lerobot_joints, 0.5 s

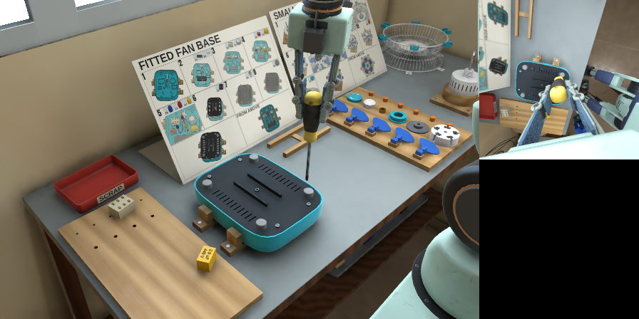R joints 12 12 -13 114 3 54 41, 407 -160 1037, 0 0 -100, -92 -40 0, 31. Torso joints 371. Base. Camera -25 461 1469, 57 -57 -59, -71 -70 -1
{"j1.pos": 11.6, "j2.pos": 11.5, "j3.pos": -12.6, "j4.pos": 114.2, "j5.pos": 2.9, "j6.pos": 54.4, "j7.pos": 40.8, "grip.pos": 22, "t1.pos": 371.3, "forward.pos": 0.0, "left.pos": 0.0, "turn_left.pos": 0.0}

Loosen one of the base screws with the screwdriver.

{"j1.pos": 3.3, "j2.pos": 7.2, "j3.pos": -19.5, "j4.pos": 120.0, "j5.pos": 2.6, "j6.pos": 53.1, "j7.pos": 108.7, "grip.pos": 16, "t1.pos": 371.3, "forward.pos": 0.0, "left.pos": 0.1, "turn_left.pos": 0.0}
